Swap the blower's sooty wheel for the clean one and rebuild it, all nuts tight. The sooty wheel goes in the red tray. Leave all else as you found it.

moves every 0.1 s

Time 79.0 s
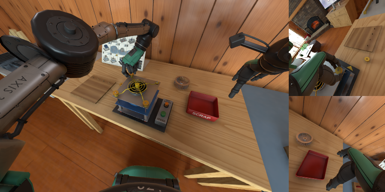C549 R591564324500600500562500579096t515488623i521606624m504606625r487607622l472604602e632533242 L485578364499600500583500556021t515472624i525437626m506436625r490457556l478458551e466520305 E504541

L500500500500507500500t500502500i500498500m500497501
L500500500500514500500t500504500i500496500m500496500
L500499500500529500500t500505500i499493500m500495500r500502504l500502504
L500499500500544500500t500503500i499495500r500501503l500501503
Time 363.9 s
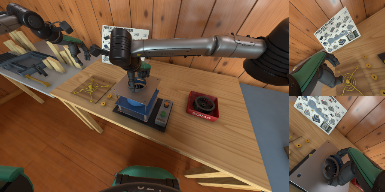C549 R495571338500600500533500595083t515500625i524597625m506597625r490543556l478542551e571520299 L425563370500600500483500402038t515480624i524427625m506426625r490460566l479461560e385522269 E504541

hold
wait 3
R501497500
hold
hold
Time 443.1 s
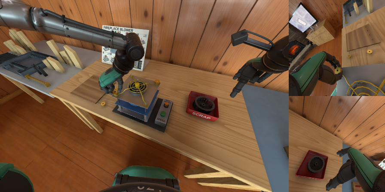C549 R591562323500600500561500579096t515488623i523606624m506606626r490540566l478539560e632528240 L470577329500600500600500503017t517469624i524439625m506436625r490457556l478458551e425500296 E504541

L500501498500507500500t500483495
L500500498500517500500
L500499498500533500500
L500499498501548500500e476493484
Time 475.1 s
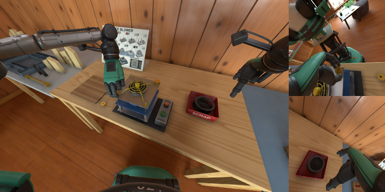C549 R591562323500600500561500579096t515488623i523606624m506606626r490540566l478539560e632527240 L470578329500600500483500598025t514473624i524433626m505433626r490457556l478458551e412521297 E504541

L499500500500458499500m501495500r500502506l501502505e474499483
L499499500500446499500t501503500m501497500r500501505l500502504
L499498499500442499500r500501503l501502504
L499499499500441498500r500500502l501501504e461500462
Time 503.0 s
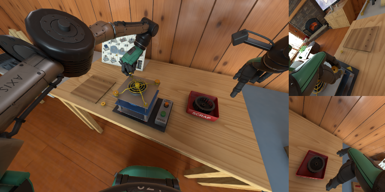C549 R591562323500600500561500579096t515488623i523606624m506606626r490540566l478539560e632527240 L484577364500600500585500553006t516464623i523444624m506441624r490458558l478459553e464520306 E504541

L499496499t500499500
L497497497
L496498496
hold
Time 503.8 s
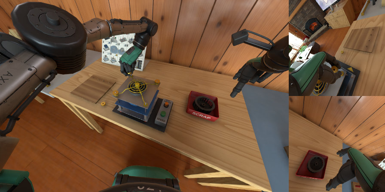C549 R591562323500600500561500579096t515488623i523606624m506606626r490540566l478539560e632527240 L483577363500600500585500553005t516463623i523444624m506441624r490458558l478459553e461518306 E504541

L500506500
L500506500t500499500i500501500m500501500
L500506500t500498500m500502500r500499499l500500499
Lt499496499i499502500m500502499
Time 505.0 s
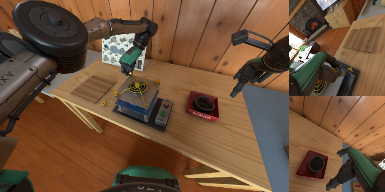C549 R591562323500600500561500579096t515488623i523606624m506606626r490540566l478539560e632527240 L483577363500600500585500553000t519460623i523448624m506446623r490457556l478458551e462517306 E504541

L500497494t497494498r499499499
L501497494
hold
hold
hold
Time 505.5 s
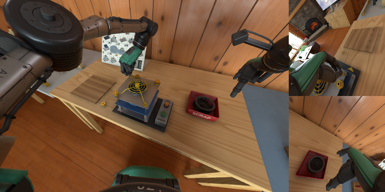C549 R591562323500600500561500579096t515488623i523606624m506606626r490540566l478539560e632527240 L483576362500600500585500553000t522462623i523448624m506447623r489457556l478458551e460516305 E504541

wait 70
L500493497
L500486497
L500480497i500502500e504487497
L500478499m500501500e506484494
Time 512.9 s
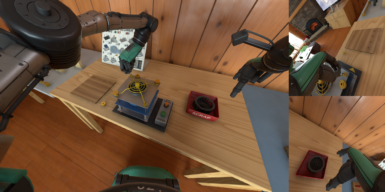C549 R591562323500600500561500579096t515488623i523606624m506606626r490540566l478539560e632527240 L483573362500600500585500553000t517458622i523447624m506447623r489457556l478458551e461513305 E504541

Re500500500 L500480500t499505502i501498501m500497502r501503510l501503508e507486495
L500484500t499502503i500502501m500500503e506489495
L500491500m500501502l501502507
Lt500498501m500504501
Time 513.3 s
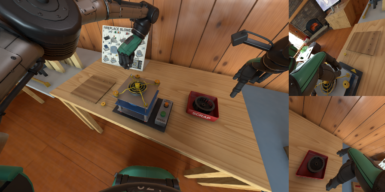C549 R591562323500600500561500579096t515488623i523606624m506606626r490540566l478539560e632527240 L483565362500600500585500553000t515460625i524448626m506446625r490460565l479461559e463509303 E504541

Lt500497499i500502499m500501499
Lt501492497i499504498m500503498r500500499l500500499
Lt501490497i499505499m500504498r500500498l500500498
Lt500498499i500496501m500505497
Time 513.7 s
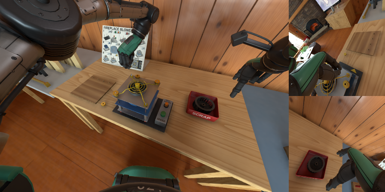C549 R591562323500600500561500579096t515488623i523606624m506606626r490540566l478539560e632527240 L483565362500600500585500553000t515457624i524449625m506449624r490460565l479461559e463509303 E504541

Lt500516503i500477504m499511484
Lt499535503i496458501m499513466r500500501
Lt498545500i493452498m500506458l500500501
Lt501537497i493466495m501497468r500500502l500500502
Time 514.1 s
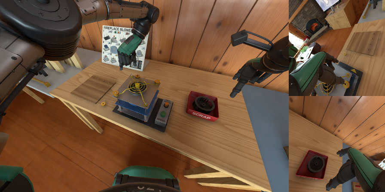C549 R591562323500600500561500579096t515488623i523606624m506606626r490540566l478539560e632527240 L483565362500600500585500553046t514495627i519407628m505461584r491460565l479461558e463509303 E504541

Lt501524496i495481495
Lt501512497
hold
hold
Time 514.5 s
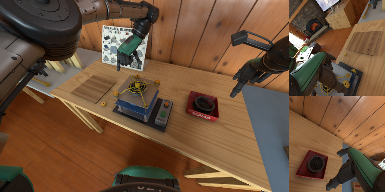C549 R591562323500600500561500579096t515488623i523606624m506606626r490540566l478539560e632527240 L483565362500600500585500553070t515512623i516397625m506457575r491460566l479461560e463509303 E504541

L501500500499511499500t500492501i499505500
L503499500499522497500t500486502i499511501e485488499
L504498500499525495500t500484501i500511500
L504498500499525495500t500487500i500506499
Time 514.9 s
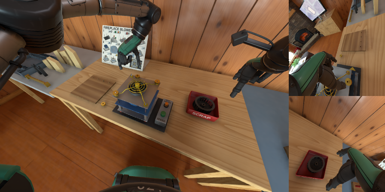C549 R591562323500600500561500579096t515488623i523606624m506606626r490540566l478539560e632527240 L485565362505600497597496525049t515497625i515410626m506457575r491460566l479461560e458505303 E504541

L503499500500526495500t500489500i500507499
L503499500500526495500t500488500i500511500
L504499500500526495500t500487500i500511500
L504499501501525495500t500490500i500512500e476495497
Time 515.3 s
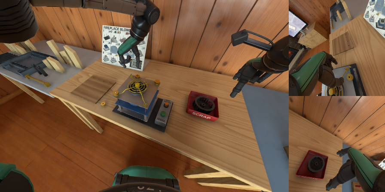C549 R591562323500600500561500579096t515488623i523606624m506606626r490540566l478539560e632527240 L487565362511599494598488486029t515483625i515421626m506457575r491460566l479461560e450499301 E504541

L503499501502525495500t500501500i500502500e473497497
L503499500502525495500t500497499i500507499m500500498r500500499l500500499
L503499500502525494500t500499500i500504500m500499500r499500500l501500500
L503499500502525494500t500496500
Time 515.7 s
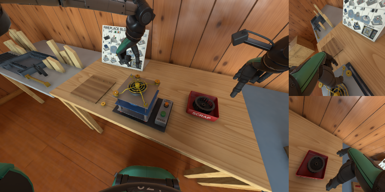C549 R591562323500600500561500579096t515488623i523606624m506606626r490540566l478539560e632527240 L488565362517598492585481451023t515480624i515427625m506457574r490460566l479461559e439498299 E504541

L503499500503525493500t500499500i500502500
L504499500503525493500t500493499i501507499m500500498r500500499l500500499e475499493
L503500501504524493500t500499500i500502500m500501500r501500500l499500500e475501493
L503500501504524493500t500495499i500506499m500500499r500500499l500500499
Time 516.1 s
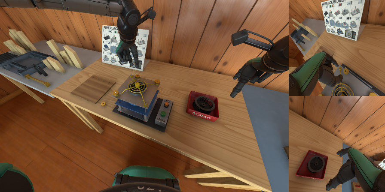C549 R591562323500600500561500579096t515488623i523606624m506606626r490540566l478539560e632527240 L490565362523597489559477422017t515476624i516431625m506457573r490460565l478461559e428498296 E504541

L502501500504524492500t499502500i499497500m500500501r500500501l500500501
L502501500504524492500t500502500
L502501500505524492500t500503501
L503502501505524491500e477512493
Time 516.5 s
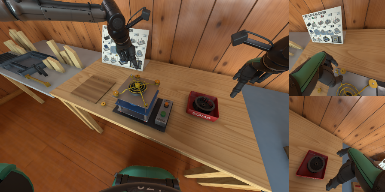C549 R591562323500600500561500579096t515488623i523606624m506606626r490540566l478539560e632527240 L492565362530594485524478406020t515478624i515429625m506457574r490460566l478461560e417503294 E504541

L502503501505523490500
L502504500506523490500
L501507500506523489500
L501509501506522488500
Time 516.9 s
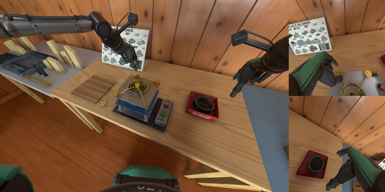C549 R591562323500600500561500579096t515488623i523606624m506606626r490540566l478539560e632527240 L493567362537591482491484402020t515478625i515429625m506457574r490460566l478461560e408511292 E504541

L499512501505521486500
L499515501505520485500
L498515501505516487500
L498511501504511490500
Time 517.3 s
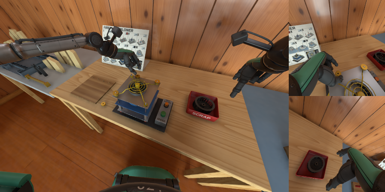C549 R591562323500600500561500579096t515488623i523606624m506606626r490540566l478539560e632527240 L493573362549584476459498409020t515478625i515429625m506457574r490460566l478461560e402524290 E504541

L499506501502506494500
hold
hold
L500500499
hold
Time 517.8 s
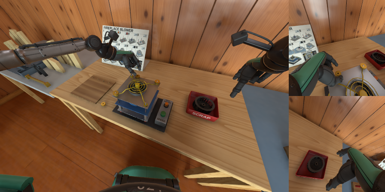C549 R591562323500600500561500579096t515488623i523606624m506606626r490540566l478539560e632527240 L493574362552582475456500410020t515478625i515429625m506457574r490460566l478461560e401528290 E504541

hold
L499503500
L499507500500499500500
L499509500
L499510499
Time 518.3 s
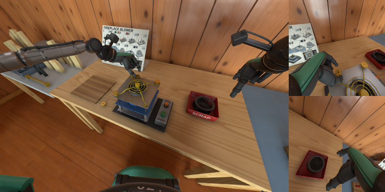C549 R591562323500600500561500579096t515488623i523606624m506606626r490540566l478539560e632527240 L493576362552582476457500410020t515478625i515429625m506457574r490460566l478461560e401529290 E504541

L499510500e500500500
L500509500500499500500
L500507500
L500506500
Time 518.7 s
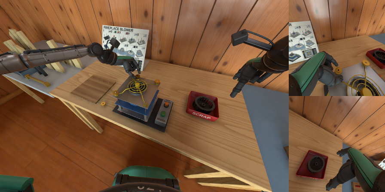C549 R591562323500600500561500579096t515488623i523606624m506606626r490540566l478539560e632527240 L493580362552582476458500409020t515478625i515429625m506457574r490460566l478461560e401529290 E504541

L499504500
hold
Lt498501500
Lt497501500
Lt497497500i500502500
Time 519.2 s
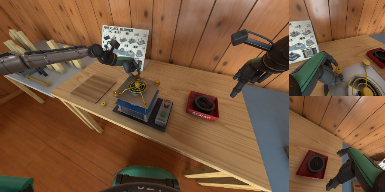C549 R591562323500600500561500579096t515488623i523606624m506606626r490540566l478539560e632527240 L493581363552582476458500409019t517477624i515429625m506457574r490460566l478461560e401529290 E504541

L501502500498500501500t498495500i500504500
L501502500497500502500
L501502500496500502500t498495500i500504501
L500502501496500502500t498495499i500504500
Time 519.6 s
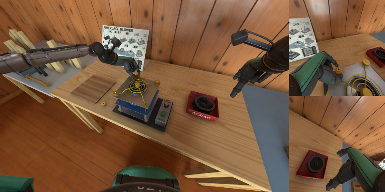C549 R591562323500600500561500579096t515488623i523606624m506606626r490540566l478539560e632527240 L493581362551582472458495409014t517473625i515432625m506457574r490460566l478461560e402529291 E504541

Lt498495500i500505500
Lt498495500i500507500
Lt498497499i500504499r500500499l501500499
Lt499492497i501508497m500500498r500500497l501500498
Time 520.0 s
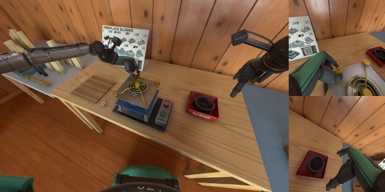C549 R591562323500600500561500579096t515488623i523606624m506606626r490540566l478539560e632527240 L493581363550582471458493409011t517472625i515435626m506457574r490460566l479461559e403529292 E504541

Lt499491497i501508497m500500497l501500497
Lt499490498i501509498m500500497r500500497
Lt499490498m500500497r500500497l501500497
Li501508498m500500497r500500497
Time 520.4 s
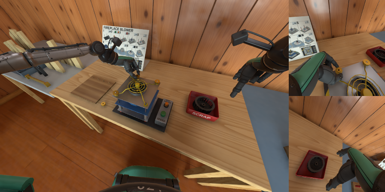C549 R591562323500600500561500579096t515488623i523606624m506606626r490540566l478539560e632527240 L493581363550582471458493409011t517472625i515436626m506456570r490460562l479461556e403529292 E504541

Lm500500497r500500497l501500498
Lm500500497r500500497l500500498
hold
Lm500500497r500499497l500499498
hold
Lm500500497
Lm500499498r499499499l500499499
hold
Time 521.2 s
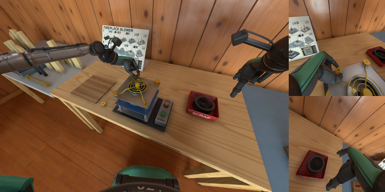C549 R591562323500600500561500579096t515488623i523606624m506606626r490540566l478539560e632527240 L493581363550582471458493409011t517472625i515436625m506456563r490459557l479459552e403529292 E504541

hold
L501500500m500499499r500499499l500499499
L501498500
L500497500
L500496500t499492498i501506499m500500501r500499500
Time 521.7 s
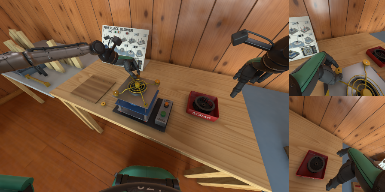C549 R591562323500600500561500579096t515488623i523606624m506606626r490540566l478539560e632527240 L493581363549582471458493409011t516472625i515436625m506455563r490458556l478458551e403528292 E504541

L500495499t500494499i501504499m500501502r500500502l501501502
L500496499m500501503r500500503
Lm500501503r500501503l501501503
L500499500t501495499m500501503
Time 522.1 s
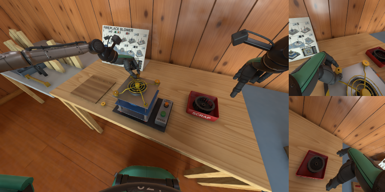C549 R591562323500600500561500579096t515488623i523606624m506606626r490540566l478539560e632527240 L493579362550582471458493409011t515471625i515435626m506456565r490458559l479459553e403528291 E504541

hold
L500499500
hold
hold
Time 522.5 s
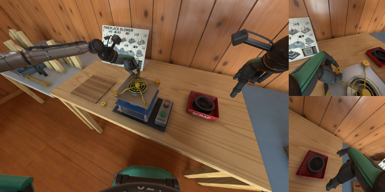C549 R591562323500600500561500579096t515488623i523606624m506606626r490540566l478539560e632527240 L493579362550582471458493409011t516471625i515435626m507457567r490459560l479460554e403528291 E504541

L500495500
L500490500
L500484499
L499480499
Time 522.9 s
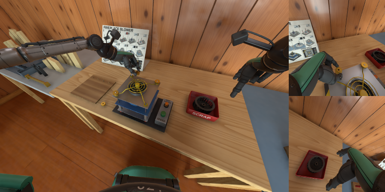C549 R591562323500600500561500579096t515488623i523606624m506606626r490540566l478539560e632527240 L493574362550582471458493409011t516471625i515435626m507457567r490459560l479460554e402527291 E504541

L492478500500499502500
L483480502500498504500
L472487503501497506500e491487490
L465495504501495508500
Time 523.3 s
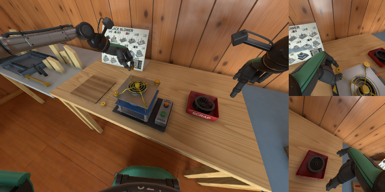C549 R591562323500600500561500579096t515488623i523606624m506606626r490540566l478539560e632527240 L486568363546585473461492408011t516471625i515435626m507457567r490459560l479460554e400523288 E504541

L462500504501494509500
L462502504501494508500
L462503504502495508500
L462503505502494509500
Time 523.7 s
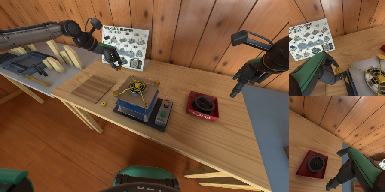C549 R591562323500600500561500579096t515488623i523606624m506606626r490540566l478539560e632527240 L467569366536591479472489405011t516471625i515435626m507457567r490459560l479460554e395521283 E504541

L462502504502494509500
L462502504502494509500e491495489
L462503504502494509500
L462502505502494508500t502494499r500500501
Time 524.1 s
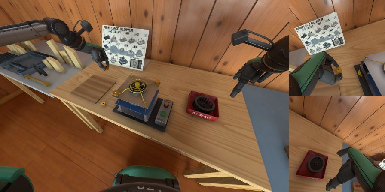C549 R591562323500600500561500579096t515488623i523606624m506606626r490540566l478539560e632527240 L452570367527595484481489402011t516471625i515435626m507457567r490459560l479460554e391520278 E504541

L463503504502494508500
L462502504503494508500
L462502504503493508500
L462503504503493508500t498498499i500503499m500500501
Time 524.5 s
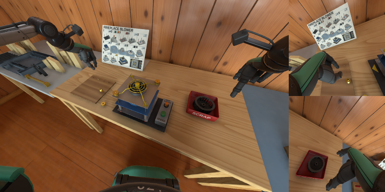C549 R591562323500600500561500579096t515488623i523606624m506606626r490540566l478539560e632527240 L435571369517598490491491401003t518466624i516439625m507457567r490459560l479460554e388521273 E504541

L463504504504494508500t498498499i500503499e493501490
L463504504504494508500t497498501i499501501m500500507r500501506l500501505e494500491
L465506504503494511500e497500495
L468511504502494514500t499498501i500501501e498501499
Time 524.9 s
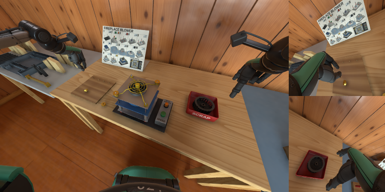C548 R591562323500600500562500579096t515488623i523606624m506606626r490540566l478539560e632527240 L417575372502600496503496400001t515464625i516440625m507457574r490460566l479461559e386522270 E504541

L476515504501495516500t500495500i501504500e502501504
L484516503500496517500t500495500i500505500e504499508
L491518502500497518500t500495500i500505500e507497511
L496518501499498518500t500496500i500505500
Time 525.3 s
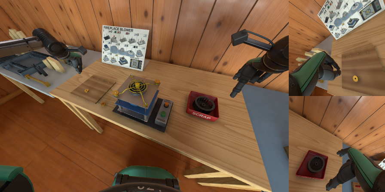C549 R591562323500600500561500579096t515488623i523606624m506606626r490540566l478539560e632527240 L409582373477597496509498400000t515459625i516445626m507457574r490460566l479461559e387522272 E504541

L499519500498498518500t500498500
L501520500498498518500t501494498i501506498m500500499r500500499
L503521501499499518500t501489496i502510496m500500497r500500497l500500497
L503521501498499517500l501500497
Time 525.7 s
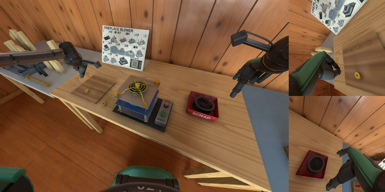C549 R591562323500600500562500579096t515488623i523606624m506606626r490540566l478539560e632527240 L408589373455589493511498401000t515458625i516447626m507457573r490460565l479461559e392522280 E504541

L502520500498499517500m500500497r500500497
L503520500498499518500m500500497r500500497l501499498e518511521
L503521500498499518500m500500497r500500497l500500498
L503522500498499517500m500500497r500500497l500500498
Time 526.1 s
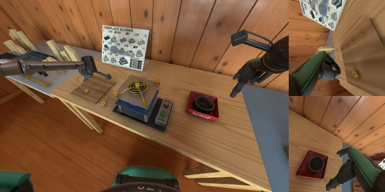C549 R591562323500600500561500579096t515488623i523606624m506606626r490540566l478539560e632527240 L408599373432572489514497401000t515457624i517447625m507457569r490460561l479460555e400525289 E504541

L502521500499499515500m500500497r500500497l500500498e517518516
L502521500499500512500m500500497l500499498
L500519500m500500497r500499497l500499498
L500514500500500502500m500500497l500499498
